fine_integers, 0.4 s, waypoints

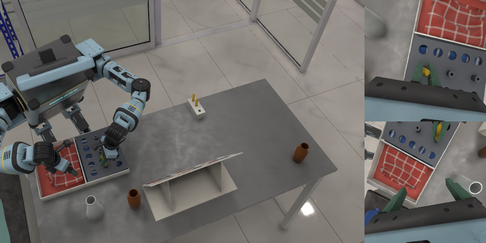R 520 -209 1044, -9 25 -96, 94 35 0, 100. L 532 -45 941, -15 -41 -90, -94 35 -1, 13. Base. Camera 1384 -398 2361, -43 44 -79, 68 73 4
51962,-20937,104437,-16560,-23959,-2306,9975,53228,-4503,94136,15664,-22645,3664,1316,0,0,0

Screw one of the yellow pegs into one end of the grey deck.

52105,-20949,104417,-16557,-23950,-2298,9975,53219,-4449,95002,15714,-22720,3555,15,1,12,-1
